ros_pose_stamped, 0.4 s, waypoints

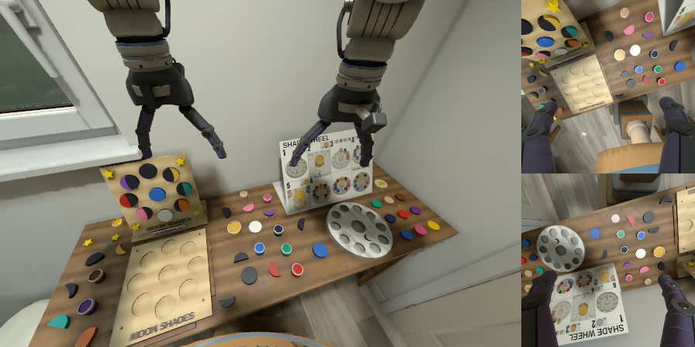R 385 -140 390, 0 0 -100, 0 100 0, 126, tips 0 -74 146, 0 74 147. L 380 156 414, 0 0 -100, 0 -100 0, 126, tips 0 75 146, 0 -74 147. Base. Camera 103 1 621, 72 1 -69, 1 -100 0
right_pose: {position: {x: 0.3854, y: -0.1399, z: 0.3897}, orientation: {x: 0.000, y: -1.000, z: 0.001, w: 0.001}}
right_gripper: {position: 0.1261}
right_thumb: {thumb_x: 0.0000, thumb_y: -0.0744, thumb_z: 0.1461}
right_index: {index_x: 0.0000, index_y: 0.0736, index_z: 0.1467}
left_pose: {position: {x: 0.3800, y: 0.1558, z: 0.4143}, orientation: {x: -1.000, y: 0.000, z: 0.001, w: 0.000}}
left_gripper: {position: 0.1261}
left_thumb: {thumb_x: 0.0000, thumb_y: 0.0746, thumb_z: 0.1460}
left_index: {index_x: 0.0000, index_y: -0.0740, index_z: 0.1466}
base: {forward: 0.0000, left: 0.0000, turn_left: 0.000}

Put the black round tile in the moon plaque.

right_pose: {position: {x: 0.3845, y: -0.1406, z: 0.3897}, orientation: {x: 0.000, y: -1.000, z: 0.000, w: 0.001}}
left_pose: {position: {x: 0.3769, y: 0.1520, z: 0.4034}, orientation: {x: -1.000, y: -0.017, z: 0.000, w: 0.000}}
left_gripper: {position: 0.1084}
left_thumb: {thumb_x: 0.0000, thumb_y: 0.0626, thumb_z: 0.1460}
left_index: {index_x: 0.0000, index_y: -0.0620, index_z: 0.1466}
